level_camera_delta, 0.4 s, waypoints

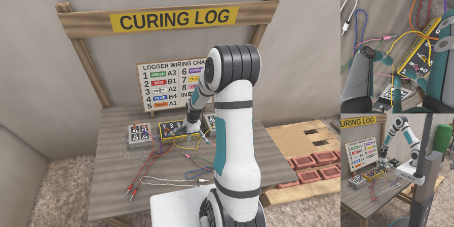R 117 814 522, 0 100 1, 24 -1 97, 39, tips 0 -28 132, 113 -36 129, 16 22 133, -16 22 132, -109 -35 133. Base. Camera 976, 0 76 64, 100 0 0

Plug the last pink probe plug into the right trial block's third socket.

R499559428500551500488t500507500i501500499m496495500r504495500l496499496 B500500500
